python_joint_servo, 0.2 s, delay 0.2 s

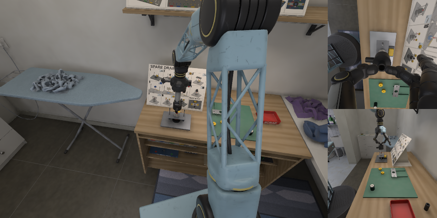R joints 7 27 1 106 -1 48 18, 688 -70 993, 0 0 -100, 92 -40 0, 15, tips 0 -22 159, 30 100 174, 0 16 160, -30 101 174. Torso joints 485. Camera 19 184 1638, 68 -17 -71, -24 -97 0
arm.servo_j([0.129, 0.469, 0.022, 1.846, -0.011, 0.830, 0.312])
arm.gripper.move(0.015)
arm.move_thumb(0.000, -0.022, 0.159)
arm.move_index(0.030, 0.100, 0.174)
arm.move_middle(0.000, 0.016, 0.160)
arm.move_ring(-0.030, 0.101, 0.174)
torso.move(0.485)

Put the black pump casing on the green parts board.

arm.servo_j([0.187, 0.450, 0.027, 1.842, -0.014, 0.853, 0.204])
arm.gripper.move(0.000)
arm.move_thumb(0.000, -0.013, 0.154)
arm.move_index(0.030, 0.095, 0.176)
arm.move_middle(0.000, 0.003, 0.153)
arm.move_ring(-0.030, 0.094, 0.176)
